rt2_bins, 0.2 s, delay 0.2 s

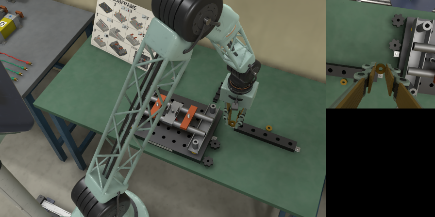R 480 -426 140, 0 -2 -100, 32 95 -1, 26. Base. Camera -335 -282 1368, 57 10 -82, 12 -99 -4

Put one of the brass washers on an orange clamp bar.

0 133 162 134 128 128 128 231 128 128 128
